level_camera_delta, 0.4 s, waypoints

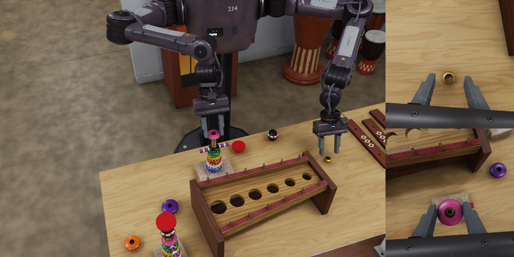R 30 869 859, 7 90 -42, -98 0 -18, 42. L 460 1035 907, 6 91 -41, -99 0 -15, 46. Base. Camera 1085, -3 70 71, 100 5 0

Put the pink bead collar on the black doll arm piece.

R501506501500500500488 L500500500
